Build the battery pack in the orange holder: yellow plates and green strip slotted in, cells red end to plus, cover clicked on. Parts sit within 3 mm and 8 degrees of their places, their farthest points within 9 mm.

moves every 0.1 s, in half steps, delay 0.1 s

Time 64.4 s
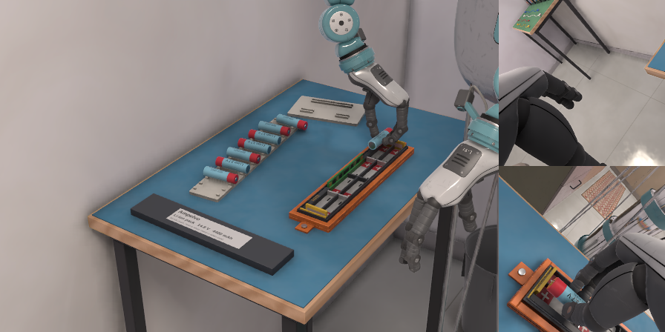C531 R557673566494600504581507442012t516532624i521560625m504560625e539556596 L557652454500600500581500559096t515512623i521394624m504394625e641609432

R500518500
R500518500
R502514501t500507498i500496499m500497500
R500508500t500502500i500499500m500499500
R500502500t500499500i500501500m500501500
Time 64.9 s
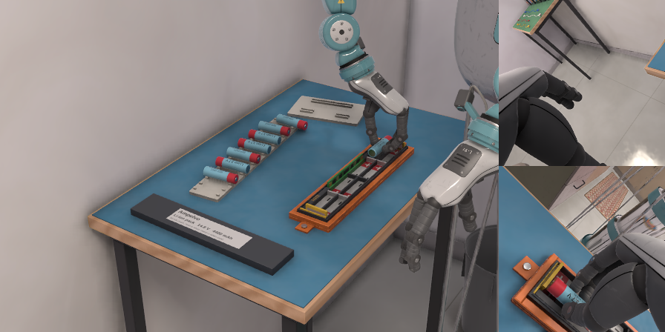C531 R557678566494600503582507443013t516532624i521560625m504560626e541560596 L557652454500600500581500559096t515512623i521394624m504394625e641609432

Rt500499500i500501500m500501499
Rt500498500i500502500m500502500
Rm500502500
hold
Ri500501500m500502500
Ri500501500m500502500
Ri500501500
Ri500501500
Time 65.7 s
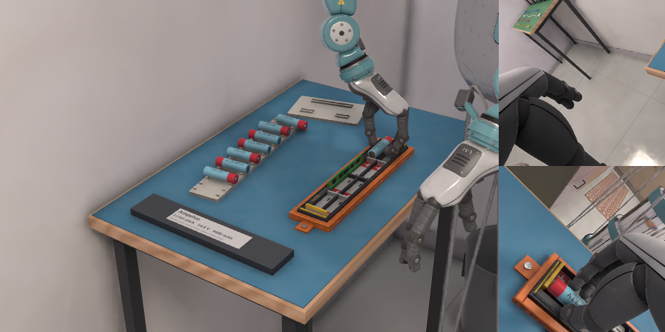C531 R557678566493600503582507443020t515529624i521564625m504564625e541560596 L557652453500600500581500559096t515512623i521394624m504394625e641609432

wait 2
R500490500498500499500t500505500i500496500m500495500
R501480503498500496500
R504478509497502493500i500495500m500495500
R508482514495504492500t500504500i500495500m500495500
R509490515497504493500t500504500i500495500m500495500
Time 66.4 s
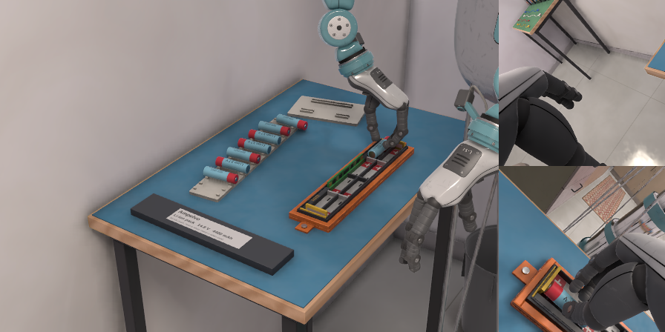C531 R558674567497600501582503442010t516534624i521559625m504559625e540556597 L557652453500600500581500559096t515512623i521394624m504394625e641609432

R506498513498504496500t500504500i500495500m500494500
R505506508499502497500t500504500i500495500m500494500
R503512502t499504500i500495500
R500516500t499504500
R497518501t500502499m500498499
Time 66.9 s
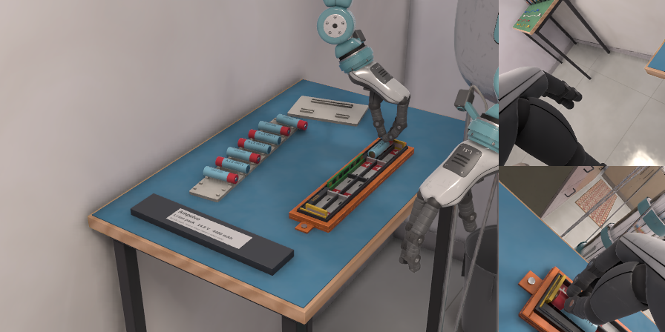C531 R559675569500600500580500441000t515540624i521552626m504551626e541558597 L557652453500600500581500559096t515512623i521394624m504394625e641609432

R497518501t501507498i500494498m500497499
R497516501
R496514502
hold
hold
R496502502
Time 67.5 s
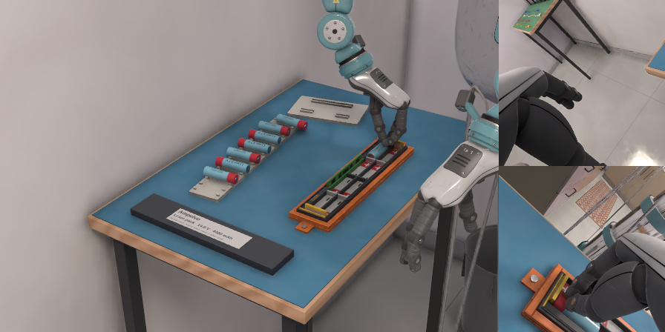C531 R559676569500600500581500441000t515541624i521550625m504551626e542560597 L557652453500600500581500559096t515512623i521394624m504394625e641609432

R496488502t501505498
R491476499500496500500t501500499i499501499m500501499
R484470495500490500500t500491500i500510501m500511501
R469480490498478499500t500486500i501516500m500520502
R456494487498470499500t500486501i500515500m500515500
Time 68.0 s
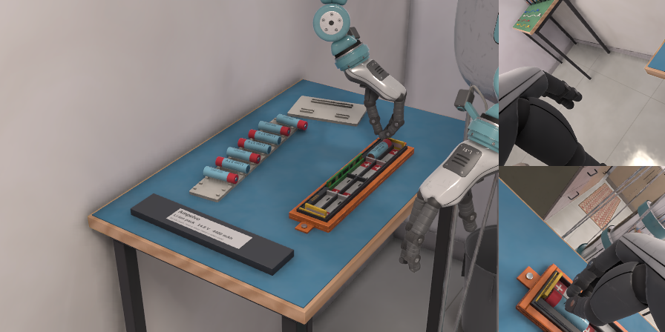C531 R555671568500600500585500448010t515534624i521559626m504560626e538555596 L557652453500600500581500559096t515512623i521394624m504394625e641609432

R445500487500464500500
R438500485501462498500
R435500483501460498500t500499500i500501500
R436500482500460500500
R435500483500462500500
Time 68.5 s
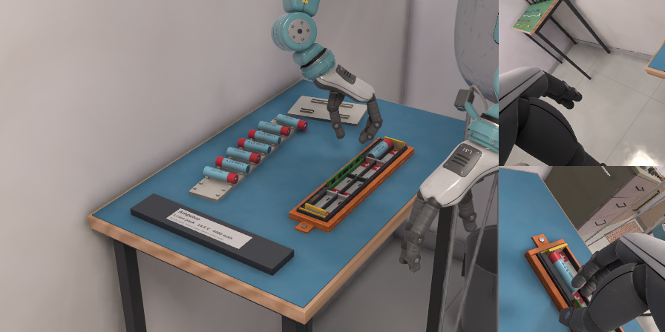C531 R539671564501600499598499481027t515526625i521568625m504568625e535562591 L557652453500600500581500559096t515512623i521394624m504394625e641609432

R435500483500462500500
R438500483500460500500
R438502483502460501500
R436502482502462501500
R436500482501462498500
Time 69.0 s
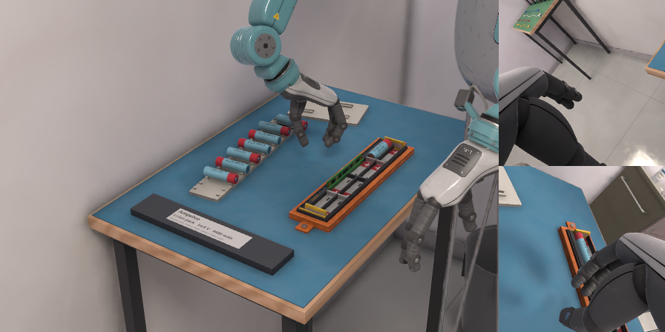C531 R522671559501600500599499517027t515526624i521568625m504568625e531571582 L557652454500600500581500559096t515512623i521394624m504394625e641609432

R438500483501460498500
R438500483500460500500
R435500483500462500500
R435500483502462501500
R436500482502460501500
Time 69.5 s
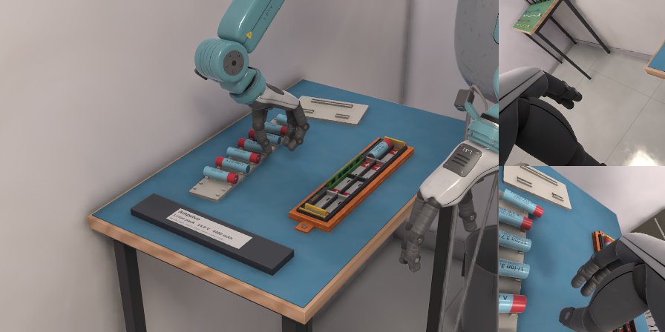C531 R506671555503600501588497548027t515526624i521568625m504568625e526576572 L557652454500600500581500559096t515512623i521394624m504394625e641609432

R438500483502460501500
R438500483500460500500
R438500483500462500500
R441500485502462501500
R447502486502466501500
